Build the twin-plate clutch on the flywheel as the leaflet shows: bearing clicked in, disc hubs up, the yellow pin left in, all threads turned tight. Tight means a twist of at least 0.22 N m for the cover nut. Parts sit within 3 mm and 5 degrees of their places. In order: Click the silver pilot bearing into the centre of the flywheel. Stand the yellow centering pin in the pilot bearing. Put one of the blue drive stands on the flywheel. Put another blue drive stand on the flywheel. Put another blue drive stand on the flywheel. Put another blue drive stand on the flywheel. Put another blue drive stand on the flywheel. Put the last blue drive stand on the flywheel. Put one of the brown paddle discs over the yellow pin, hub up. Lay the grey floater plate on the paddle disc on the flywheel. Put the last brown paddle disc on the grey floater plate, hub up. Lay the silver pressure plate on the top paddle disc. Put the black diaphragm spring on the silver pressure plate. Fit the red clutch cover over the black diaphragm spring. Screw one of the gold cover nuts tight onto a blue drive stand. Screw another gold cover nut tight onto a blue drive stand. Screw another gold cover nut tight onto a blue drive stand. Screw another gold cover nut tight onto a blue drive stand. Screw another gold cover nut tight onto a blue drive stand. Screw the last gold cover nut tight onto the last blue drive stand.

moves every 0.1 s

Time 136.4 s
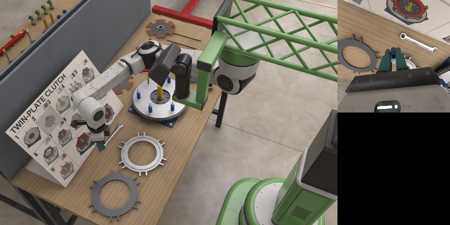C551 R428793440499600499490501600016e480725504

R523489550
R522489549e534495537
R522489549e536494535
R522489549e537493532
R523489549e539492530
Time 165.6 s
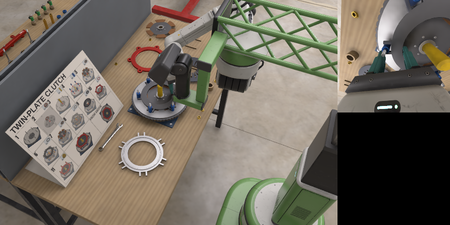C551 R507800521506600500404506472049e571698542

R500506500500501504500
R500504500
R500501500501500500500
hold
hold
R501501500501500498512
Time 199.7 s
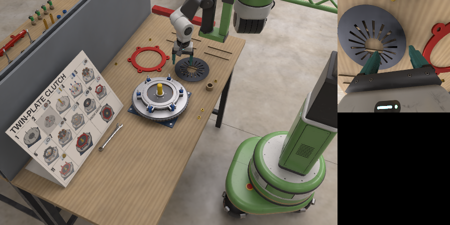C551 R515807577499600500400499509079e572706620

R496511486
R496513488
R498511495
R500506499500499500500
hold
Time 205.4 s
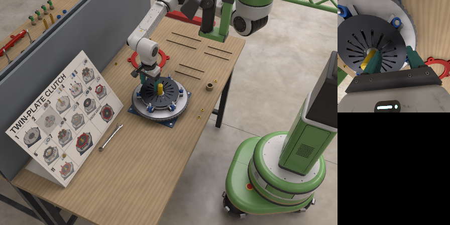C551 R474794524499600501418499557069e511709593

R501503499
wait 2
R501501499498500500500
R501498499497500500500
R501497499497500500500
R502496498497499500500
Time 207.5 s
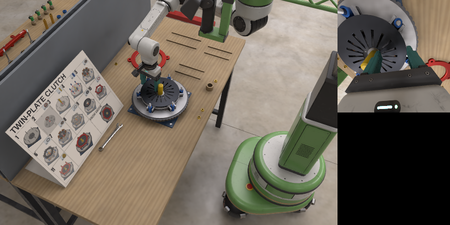C551 R474795523497600498417499556069e512710594

hold
hold
hold
R500498500
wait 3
R501500500500500500510
R501500500500500500504
hold
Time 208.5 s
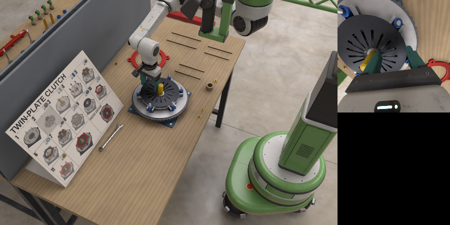C551 R474795524497600497417499556069e513711594

hold
R501499499
hold
hold
R502488499
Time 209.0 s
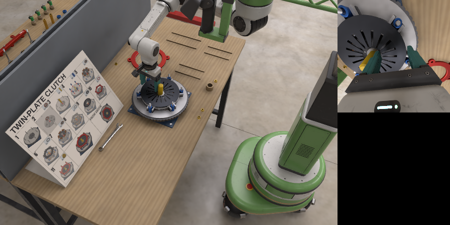C551 R474795524497600497417499556072e513711594

R502474499501501500500
R503459501
R503454507500501500486
R504474525500505499500
R507502542500508499500
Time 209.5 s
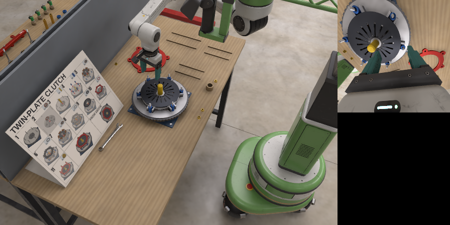C551 R476779530498600498420499560073e516700599

R508520550500510499500
R509525551501510499500
R509527550501509499500
R509527550501509499500
R509527551501510499500
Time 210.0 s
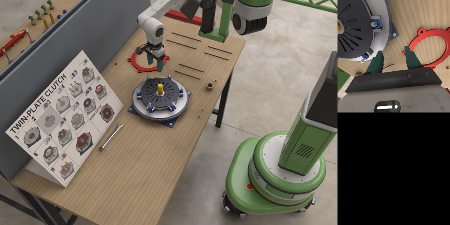C551 R480793556499600499432500573058e534705610

R508526549501510500500
R508525545501509500500
R507524539500507499500
R504521526500505499500
R502517512500503500500
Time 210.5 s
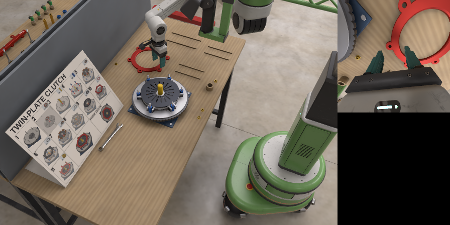C551 R483805575500600500442501581058e547711615

R501509503
hold
R500500500
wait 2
R499506497
R497512495
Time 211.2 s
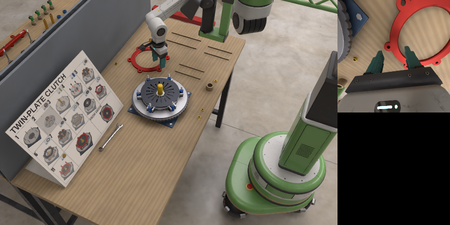C551 R483808576500600500442500582058e547713615

R497515494
R498514496e496513496
R499512498
R500508499
R500504500
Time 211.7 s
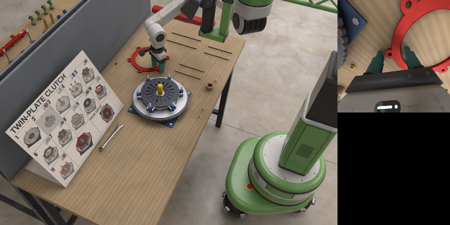C551 R482814574500600500442500582058e545718613

hold
hold
R500500500501500500460
R500500500500500500460
R500500500500500500460
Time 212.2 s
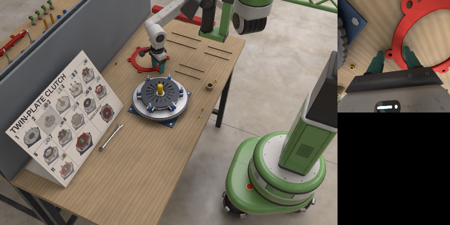C551 R482815574500600500442500582052e544718613

R500500501500500500460
R500500500500500500460
R500500501500500500490
R500500500500500500490
R500500500500500500490
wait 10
R500491500
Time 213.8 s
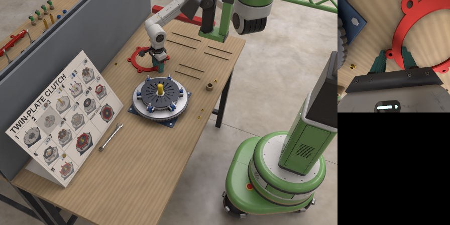C551 R482815574500600500442500582045e545718613

R500481500
R500466501
R500454499
R503448494501497501500
R506448487501493501500
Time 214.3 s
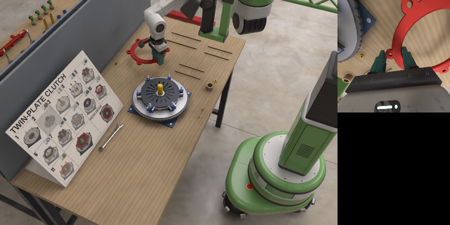C551 R483797573500600499441501581045e546707615

R511454477501487501500
R515462467501482500500
R519475460501479500500
R521485458501478500500
R522491457500477500500
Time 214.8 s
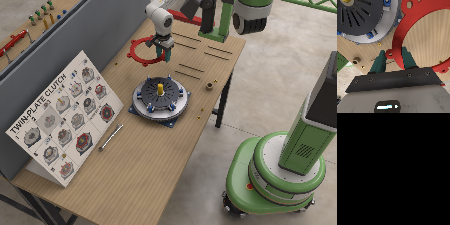C551 R491781556501600500419500558045e543695614

R521493456500477501500
R521493456500477501500e474501487
R521493456501477501500
R521493456500477501500
R520494457500477501500
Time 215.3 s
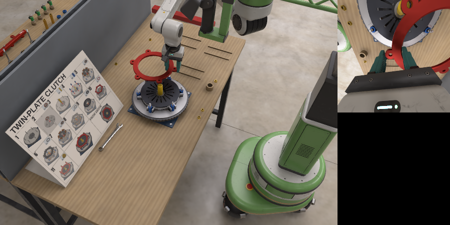C551 R503777533500600500402500519045e528695607

R519498461500479501500
R516504466500482501500
R512513477500488501500
R507521487500493501500
R503520494
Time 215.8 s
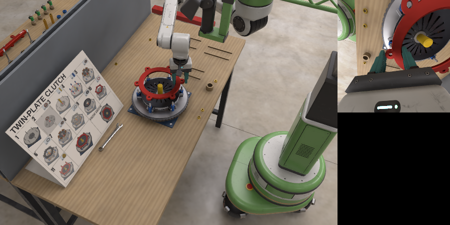C551 R510783518501600501400501491045e514700596

R500514498
R499506500
hold
R500499500
hold
hold
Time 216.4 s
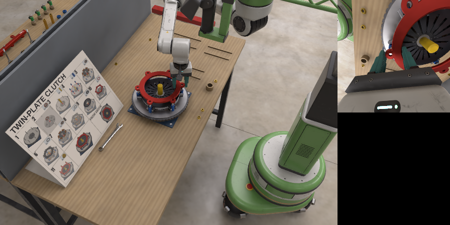C551 R510787517501600501400501491045e513703596

R500501500500500502500
R500504499
R500505499
R499505500
R499505500
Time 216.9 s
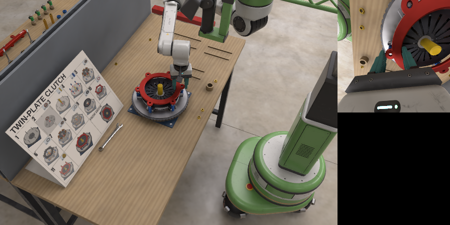C551 R510790517500600501400500491045e513705595

R500506500
R500507500
R500508500
R500506500
R500504500
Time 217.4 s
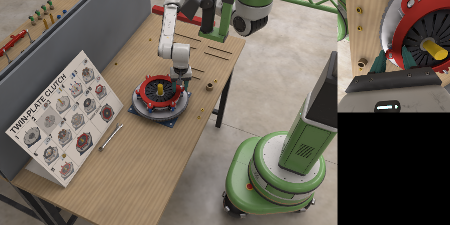C551 R510794517500600501400500491045e513708595

hold
R500500500
hold
hold
R500500500500500500511
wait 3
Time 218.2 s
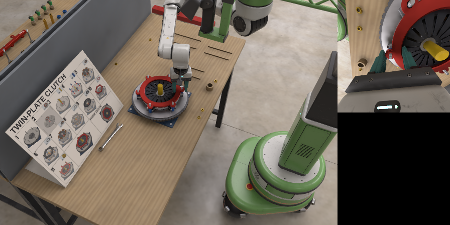C551 R510794517500600500400500491045e513708595

hold
R500500500
hold
hold
R500489500
R499477502
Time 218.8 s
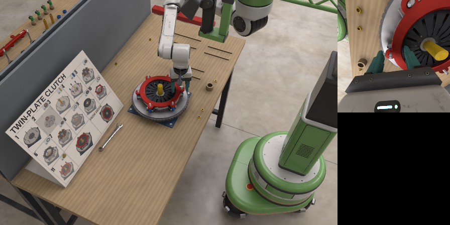C551 R510793517500600500400500491056e513707595

R496468512500499500500
R493469524500498500472
R488483538500497500500
R485498547500496500500
R483506552500496500500
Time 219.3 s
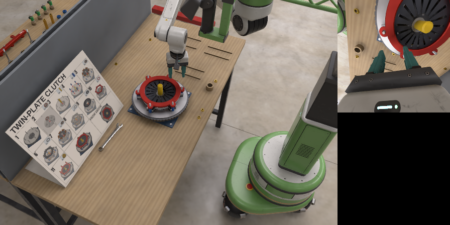C551 R505782532500600501401500487046e526695606

R483507552500496500500
R483507552500496500500
R484507552500496500500
R483507552500496501500
R483507552500496500500
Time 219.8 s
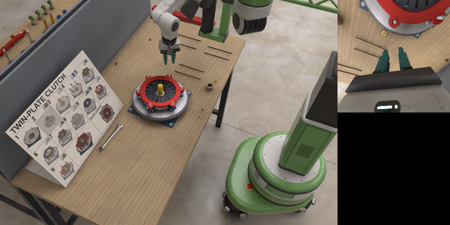C551 R496786559500600500402500479028e546692615

R483507552500496500500
R484507551500496500500
R484507551500496501500
R483507551501496501500
R483507552501496500500
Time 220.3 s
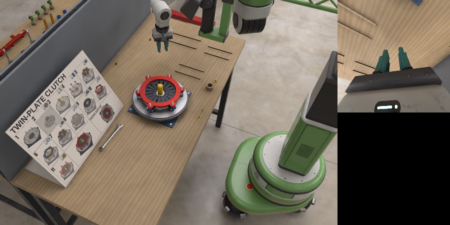C551 R488790586500600500404499472028e555695618

R483506552500496500500
R483506552500496500500
R483506551501495501500
R483507551501495501500
R484507552500496500500
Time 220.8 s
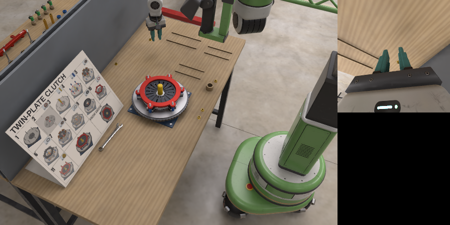C551 R479794613500600500406500465028e554701618

R484508551500496500500
R483510549501496500500
R486518540501496501500
R489525528500497501500
R495526515
